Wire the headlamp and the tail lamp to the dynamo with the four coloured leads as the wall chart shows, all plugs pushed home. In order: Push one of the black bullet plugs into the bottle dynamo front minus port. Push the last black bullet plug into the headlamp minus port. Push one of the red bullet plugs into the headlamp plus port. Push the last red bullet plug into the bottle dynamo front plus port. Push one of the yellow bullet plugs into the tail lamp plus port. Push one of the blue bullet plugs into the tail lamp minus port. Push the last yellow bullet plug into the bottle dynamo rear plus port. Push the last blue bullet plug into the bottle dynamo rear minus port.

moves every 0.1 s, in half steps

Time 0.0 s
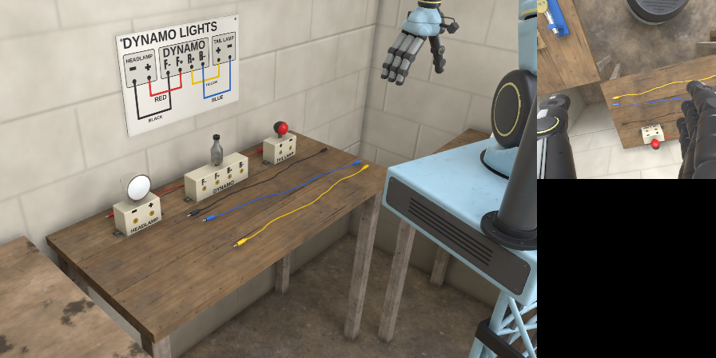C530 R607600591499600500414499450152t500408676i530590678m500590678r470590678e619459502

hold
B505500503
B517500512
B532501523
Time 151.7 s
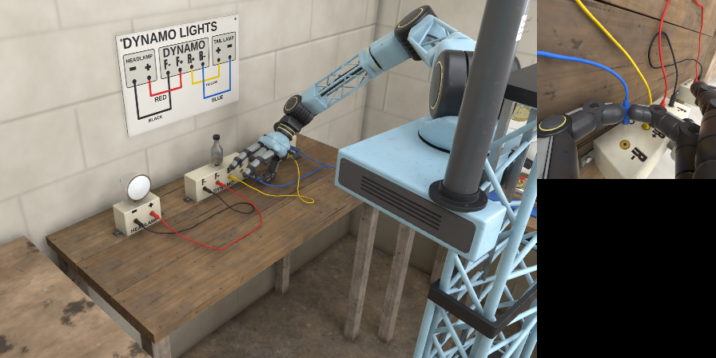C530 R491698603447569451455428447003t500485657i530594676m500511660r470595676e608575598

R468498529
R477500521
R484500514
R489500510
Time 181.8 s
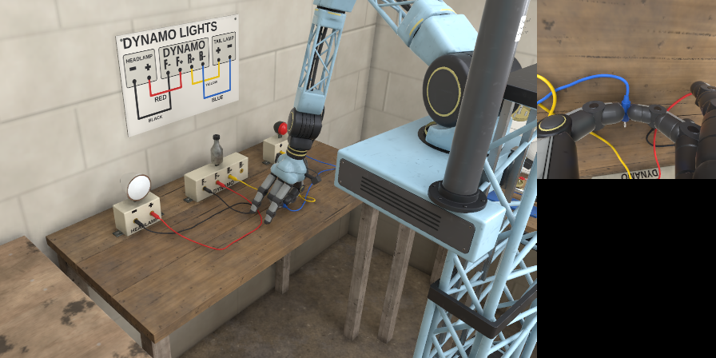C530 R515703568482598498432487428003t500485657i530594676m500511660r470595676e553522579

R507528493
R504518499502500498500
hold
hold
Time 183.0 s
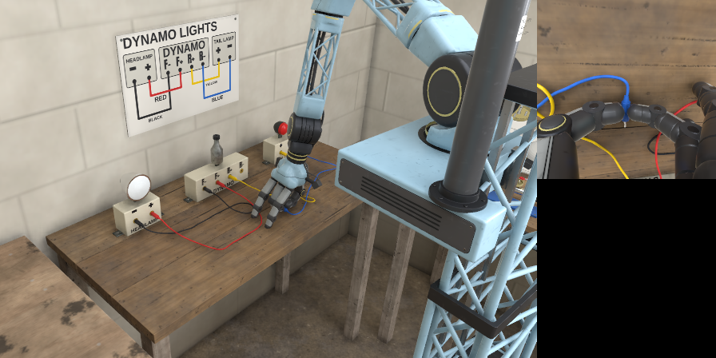C530 R516705568482598498432486428003t500485657i530596675m500511660r470595676e552524579

hold
hold
hold
Rt500512493i500499501m500480487
Rt500504498i500499500m500493497
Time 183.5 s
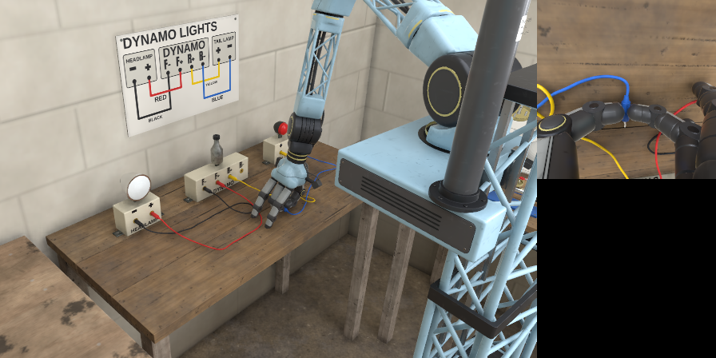C530 R516705568482598498432486428003t500485657i530596675m500511660r470595676e552524579

Rt500499500i500500499m500500501
Ri500500499m500501500
Rt500499499i500500501
Rt500499499i500499501m500501499
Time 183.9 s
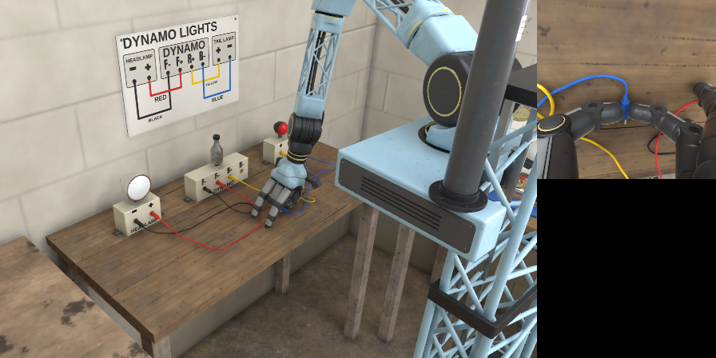C530 R516705568482598498432486428005t500484657i530596674m500512661r470595676e552525579

Rt500496500i500501500m500504500r500502499
Rt500493500i500510495m500508499r500512494
Rt500492501i500515492m500509500r500517491
Rt500495501i500522486r500517490
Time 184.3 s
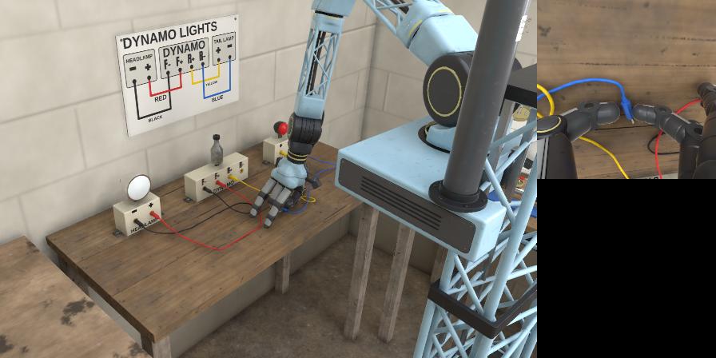C530 R516705568482598498432486428017t500478657i530605671m500519660r470604671e552525579

Ri500518487r500516489
Rr500513490
R502500500502500498500i500507495r500510492
R504502497507500493500r500506495
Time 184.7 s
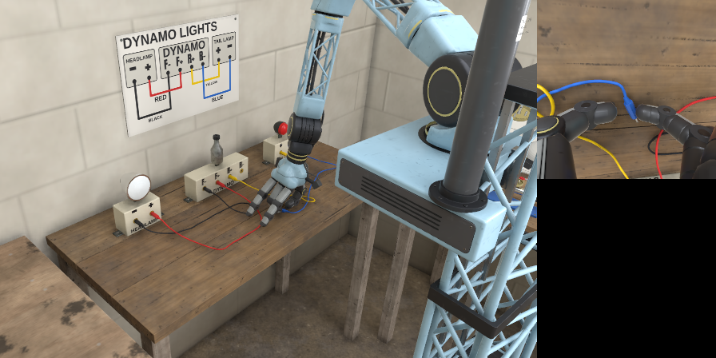C530 R516705568483599498432487428023t500476658i530623658m500522660r470621660e551524579

R504502497513500490500i500502499
R504506497513500490500
R506508499509500491500r500501499
hold
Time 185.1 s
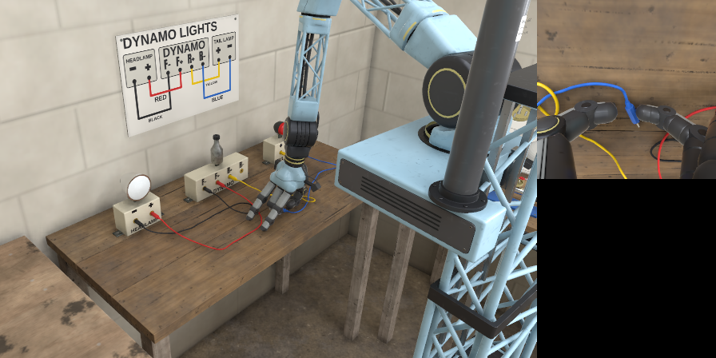C530 R517706568489599506432497427022t500476657i530624658m500522660r470624657e539523573

Ri500501499
hold
Rt500499501
hold
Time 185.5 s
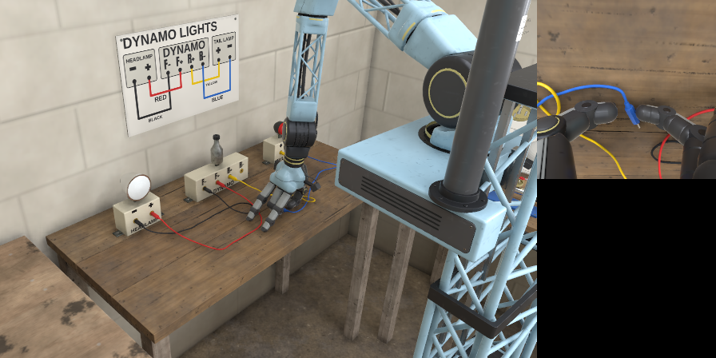C530 R517706568490599507432498427022t500476657i530623658m500522660r470624657e538523572

R500502498500498500500
R500498498500492500500
R500496498500482500500t500498501
R498494498500464500500t500499500
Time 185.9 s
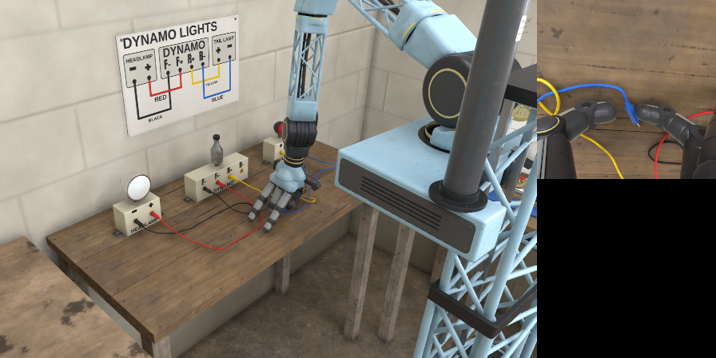C530 R517706568490599506437498423023t500476658i530623658m500522660r470624657e538523571

R498496500500452500500
R498502500500450500500
R498506500500460500500
R500506500500476500500
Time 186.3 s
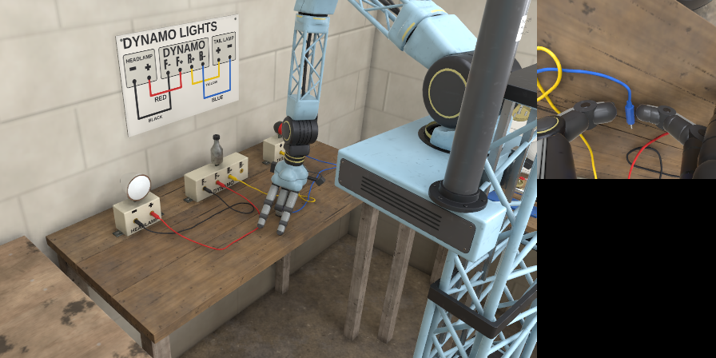C530 R517706568488599502467498406024t500475658i530623658m500522660r470624657e538523571

R500504500500490500500
R500504500
hold
Rt500500501
Ri500502498
Rt500502501m500498501
R498504498t500505500m500495500
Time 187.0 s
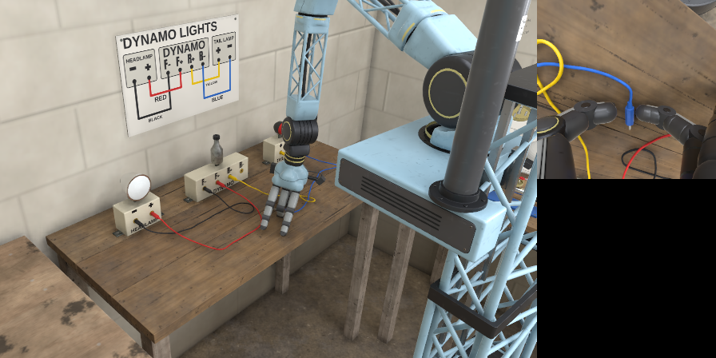C530 R517706568488599502471498404023t500476657i530623658m500522660r470624657e538523571

R497504496
Rm500495500
Rt500503501m500496501
Rm500496501
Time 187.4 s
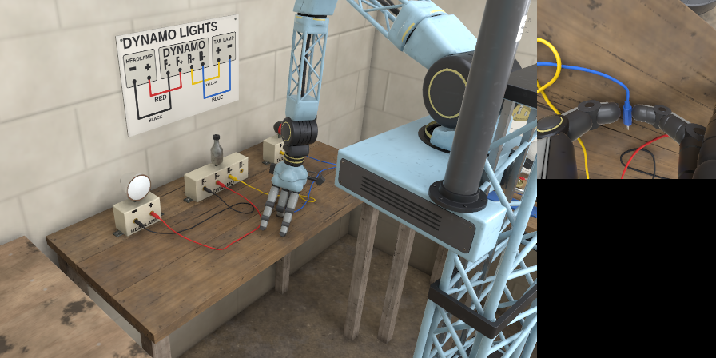C530 R517707567488599502471498404012t500480657i530623658m500516660r470624657e537523571

Rt500503501m500496501
Rt500503500m500495500
Rt500500501m500500501
Rt500504497i500500499m500492495r500498502
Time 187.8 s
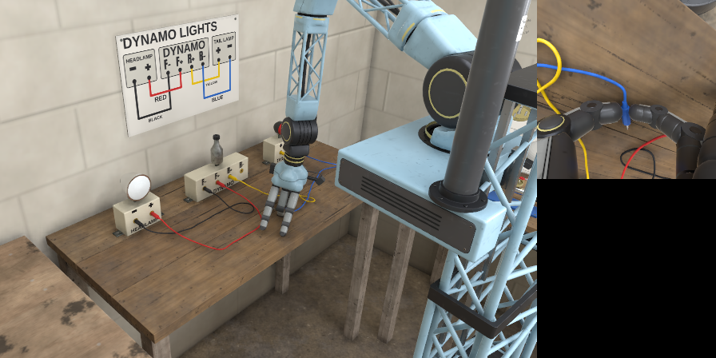C530 R517706567488599502471498404007t500482658i530623658m500513660r470624657e537523571

Rt500510493i500497503m500482488r500495504
Rt500517489i500493505m500473480r500493506
R498494502i500491507m500475482r500492506
R498476502t500517491i500492507m500474482r500492506
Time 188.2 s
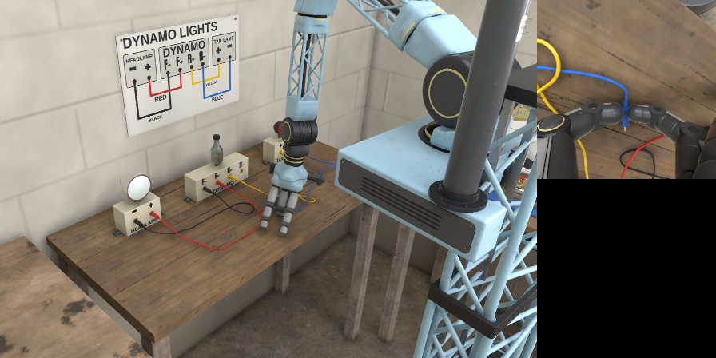C530 R517707567488599501471498404003t500484656i530621660m500511658r470619661e538523571

R497460506496504503500t500516491i500492506r500492506
R490448515485510506500i500492505m500473482r500492505
R487444526475514509500i500492505m500473481r500492505
R487452536469516510500i500492505r500492505
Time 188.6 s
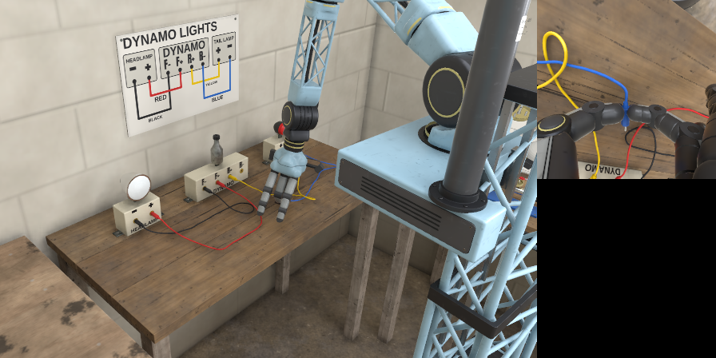C530 R514696570484599493465488407003t500485656i530609669m500511659r470608669e549515573

R483466539467518512500i500492505r500492505
R480476543468518514500i500492505r500492504
R480482545466518517500i500494503r500492504
R477492552464520521500i500496502r500493503
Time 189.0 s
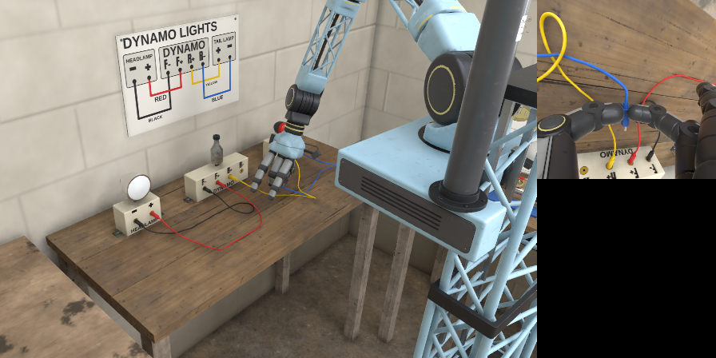C530 R510690577475594475457467416003t500485656i530601674m500511659r470600673e570519583

R472504560461524523500
R472516560461524525500i500497501
R473530552465522527500
R476538544469520526500
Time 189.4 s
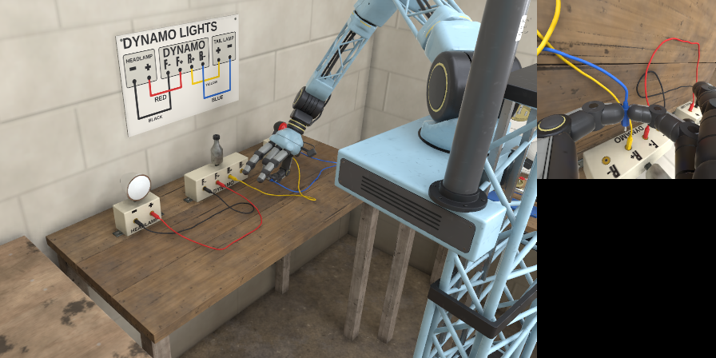C530 R503692590454577456453437439003t500485656i530596676m500511659r470595676e590541594

R482536531480514517500i500498501
R488528518
R491514505
R496504501
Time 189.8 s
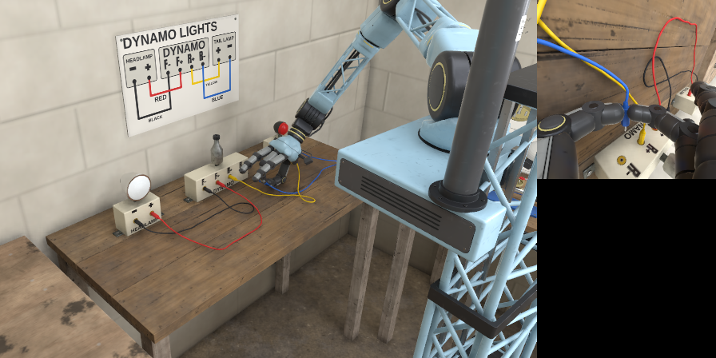C530 R500698594446569452455428447003t500485656i530595677m500511659r470595676e595554597

hold
hold
hold
R491498511498500498500e476498499
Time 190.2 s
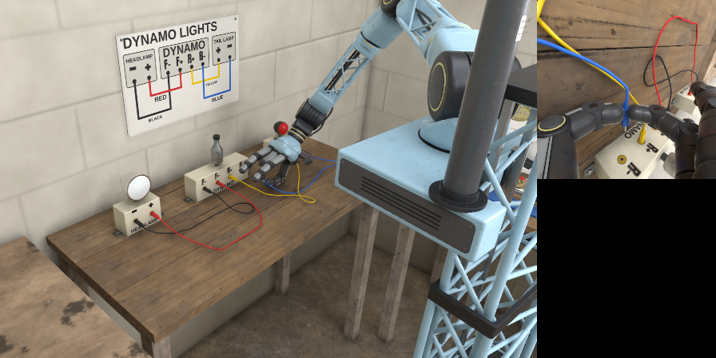C530 R500698594446569453455428447003t500485656i530594677m500511659r470595676e595554597

R481496525495500495500e457498498
R466498533
R462500533
R466500531
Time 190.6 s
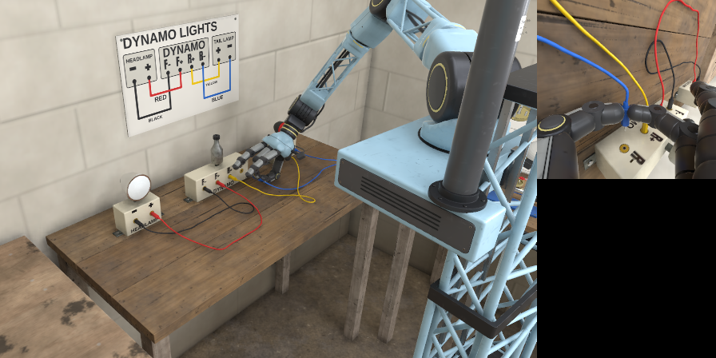C530 R494697601447569451453428449003t500485656i530594677m500511659r470595676e587556597

R471500526
R478500517
R485500512
R495500507500500500500
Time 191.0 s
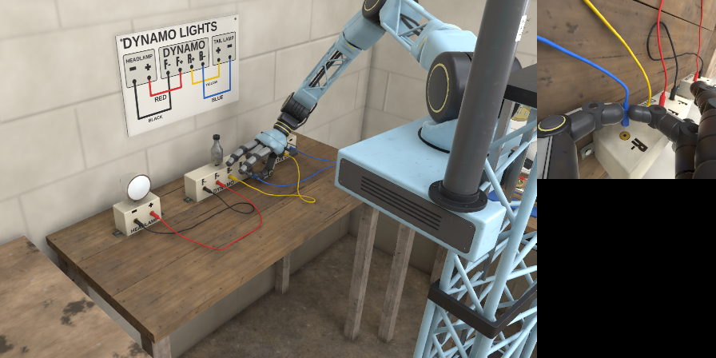C530 R489697605447569451453428449003t500485656i530594677m500511659r470595676e583558597

hold
hold
hold
R498500500
R494500503
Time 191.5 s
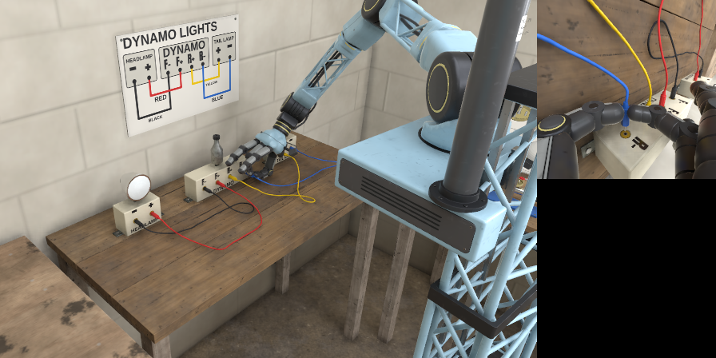C530 R489697605447569451453428449003t500485656i530594677m500511659r470595676e582558597

R495500505
R495500505
R495500505t500515491m500472479
R493500505
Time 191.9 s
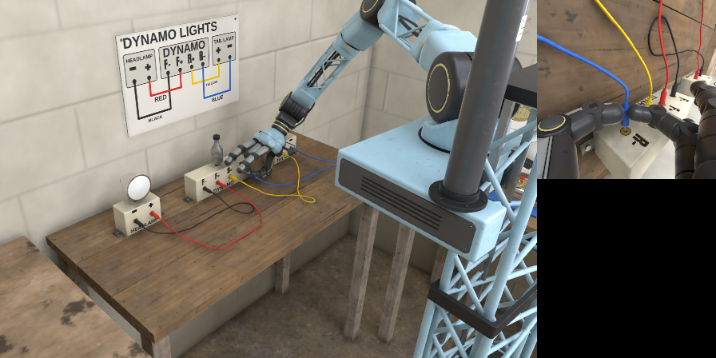C530 R488697607447569451453428449003t500485656i530594677m500511659r470595676e581559597

R493500507
R491498509
R493498509
R493500507
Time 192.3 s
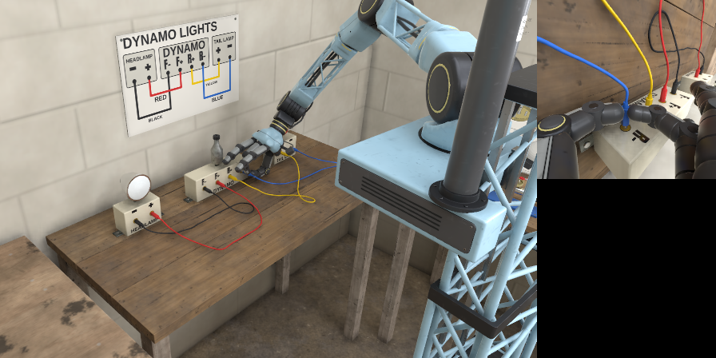C530 R486697608448569450453428449003t500485656i530594677m500511659r470595676e580560596

hold
R499498504
hold
hold
Rt500508496m500485491
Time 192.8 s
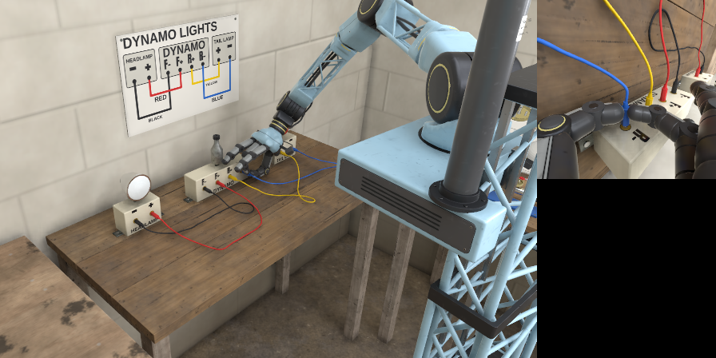C530 R486697608448569451453428449003t500485656i530594677m500511659r470595676e580560596

R500500502t500500501m500499500
Rt500499500m500500501
R502500500m500501500
R500500498506498501500t500499499m500500499
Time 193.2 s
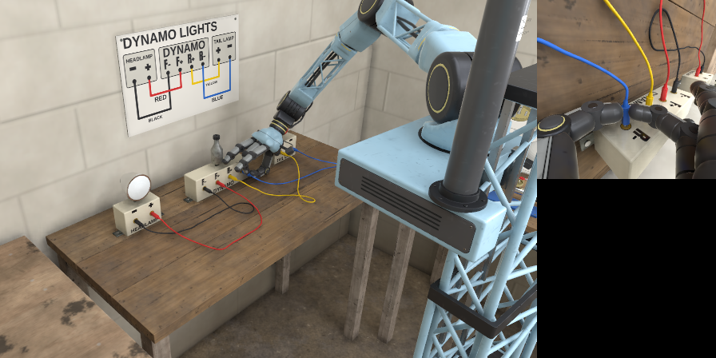C530 R486697608447569451453428449006t500484657i530594677m500513661r470595676e580560597

R498502498513494504500t500498500i500502499m500501499r500502499
R496504497517494506500t500495500m500504499
R496504497519494506500t500495500
R497502496519494506500t500497500m500504500
